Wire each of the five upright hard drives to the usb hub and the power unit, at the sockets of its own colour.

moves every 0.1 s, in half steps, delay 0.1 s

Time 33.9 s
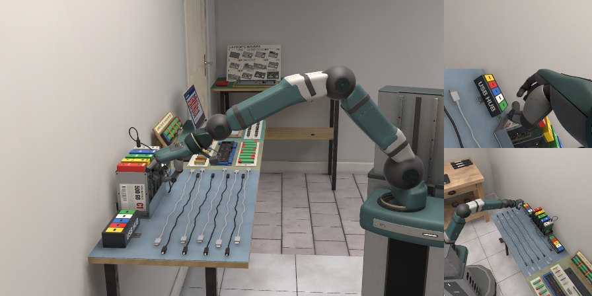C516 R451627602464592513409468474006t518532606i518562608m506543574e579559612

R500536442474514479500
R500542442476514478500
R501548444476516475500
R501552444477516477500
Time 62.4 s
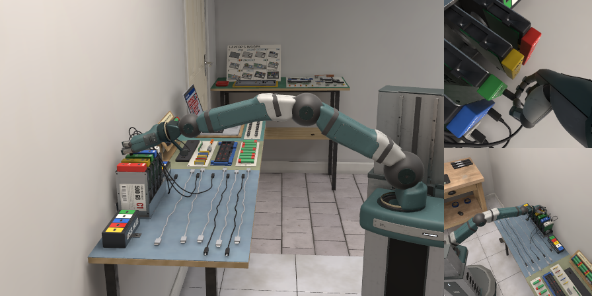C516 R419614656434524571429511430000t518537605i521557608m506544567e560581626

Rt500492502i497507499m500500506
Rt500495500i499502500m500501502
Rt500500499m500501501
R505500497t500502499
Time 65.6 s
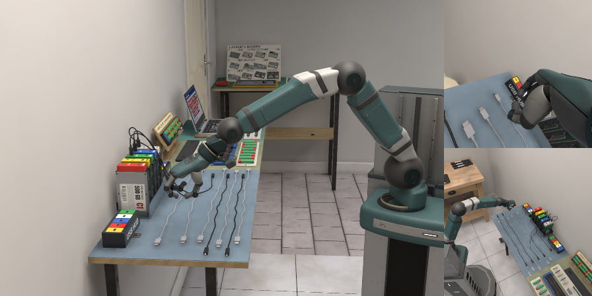C516 R468635586483599502404484478006t518532606i518562608m506544575e585555608

R530552451476520482500
R528556455479520483500
R523554463483516485500
R518542473488512489500
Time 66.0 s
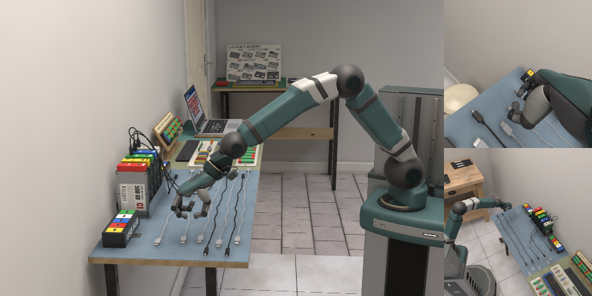C516 R475647576495599487400495494006t518532606i518562608m506544575e583557605

R510526483493508493500
R505514489
R503508493497502499500
hold
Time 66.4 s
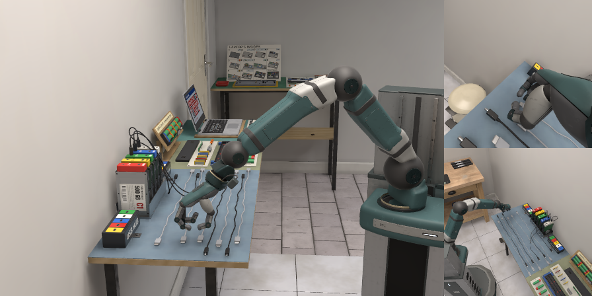C516 R477652572499598482400499499006t518532606i518562608m506544575e581558603

hold
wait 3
R512502499499500498500
R525508498
R534520497499500498500
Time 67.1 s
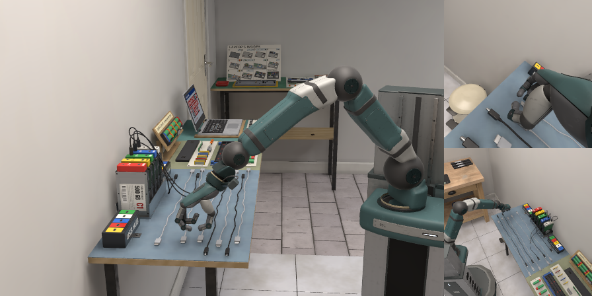C516 R478653572499598482400499500006t518532606i518562608m506544575e582558603

R535534495
R524540496
R509538499
R502534499
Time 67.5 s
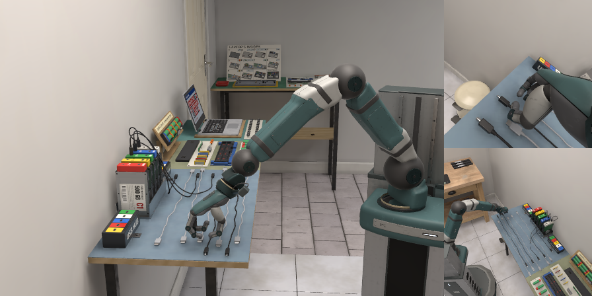C516 R485659571500598481400500500006t518532606i518562608m506544575e583557603

R500530500
R500524500
R501522502
hold
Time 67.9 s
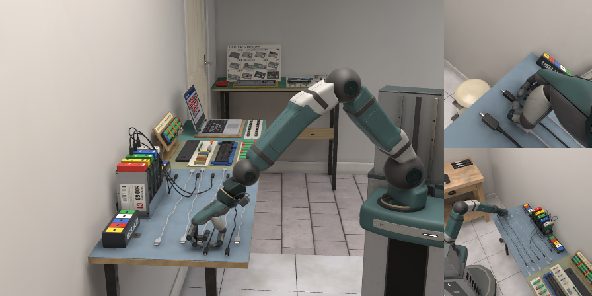C516 R485665571500598481400500500006t518532606i518562608m506544575e580559602

R500504500
Rt499505500i500495500
hold
hold
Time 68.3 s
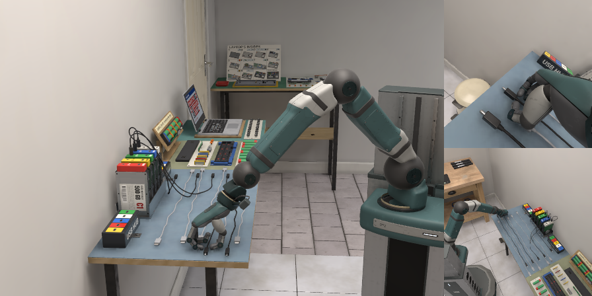C516 R485667571500598481400500500006t518532606i518562608m506544575e580560602

Ri501495500
Ri501495500
Rt500497500i501495500
Rt500498500i500499500
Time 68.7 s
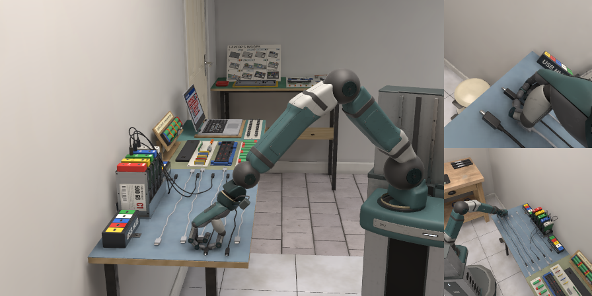C516 R485667571500598481400500500000t518536606i519557608m506544575e580560602

Rt500501498i500498498m500500498
Rt500505498i501496497m500500497
hold
Rm500500497
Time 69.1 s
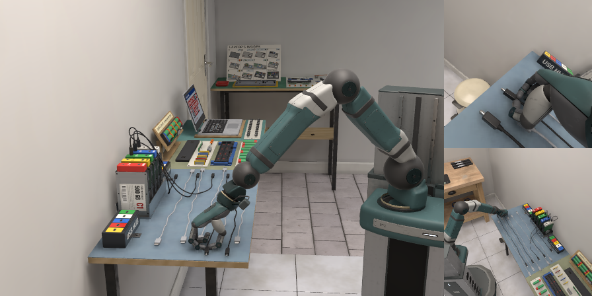C516 R485667571500598481400500500000t518536605i519555607m506544573e580560602

Rm500500497
Rm500500497
Ri500496499m500500497
Rm500500497
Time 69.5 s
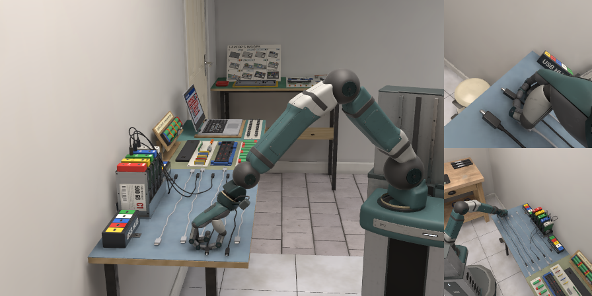C516 R485667571500598481400500500000t518536605i520554606m506544569e580560602

R500494500t501510496i501491496m500500497
R500480500t502518490i503485490m500500497
R498460504t502521487i504483488
R497446514504498502500t502516491i503486491m500500497
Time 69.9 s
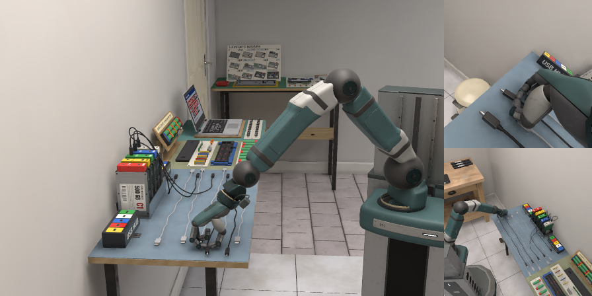C516 R485665571500598481400500500000t518538605i519552606m506544566e581559602

R493436533507494507500t501512494i502489494
R489432556514490514500t501510495i502490495m500501498
R487430571518486519500
R487432574522484522500
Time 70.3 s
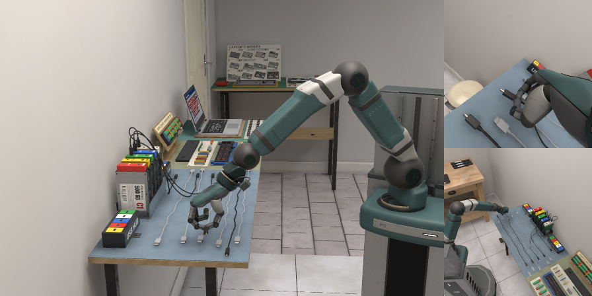C516 R483652579495599487400494496000t518539606i519553607m507544563e587554606

R489436573524484522500
R489442570526484521500
R489444565529484522500
R487446564529486522500
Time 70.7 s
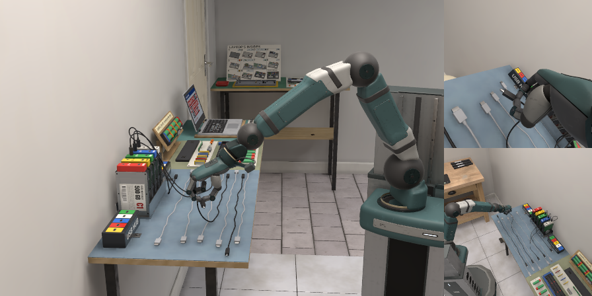C516 R480638594479598503404480482000t518538606i519553608m507545562e595549611

R489450563529486519500
R491452559531488518500
R491452559531488518500
R490452557531490518500
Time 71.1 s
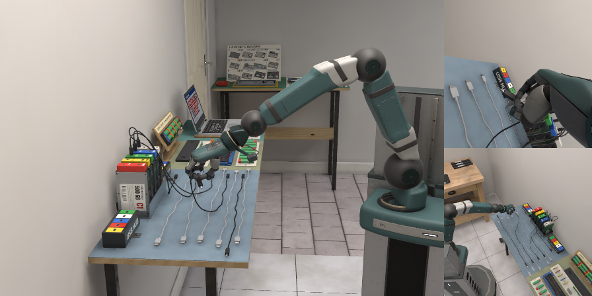C516 R477626608464591521410472466000t518538606i519553608m507545562e601547614

R487454557531490518500
R485458556533492517500
R478458553533492517500
R471460551534492515500
